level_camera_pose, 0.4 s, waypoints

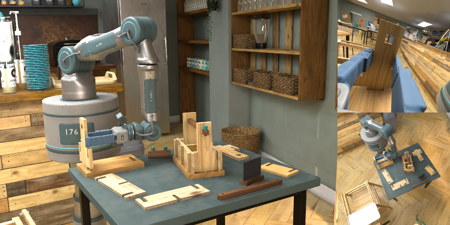R -316 360 1398, -94 1 -34, -34 0 94, 49. Base. Camera 481, -1 19 98, 100 3 0
R421590600406501466466500594049 B500500500

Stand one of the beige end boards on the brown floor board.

R421592600406501467467501594038
